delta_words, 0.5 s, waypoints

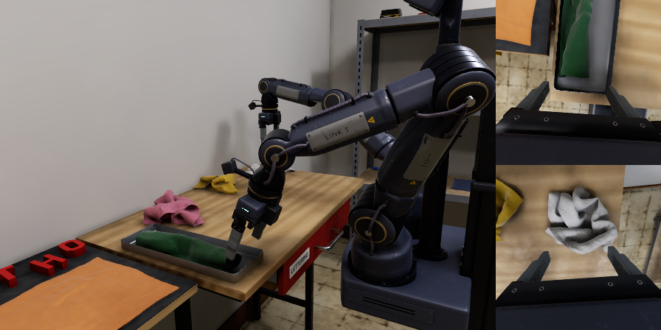R 85 268 1518, 0 100 -1, 52 0 86, 100. L -17 346 725, -32 93 19, 51 0 86, 100. Base. Camera 1219, -1 24 97, 100 3 0

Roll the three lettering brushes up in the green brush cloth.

R right 0 tipaway 0 L left 57 up 17 away 32 tipnear 5 tipright 8 close 14 B500500500
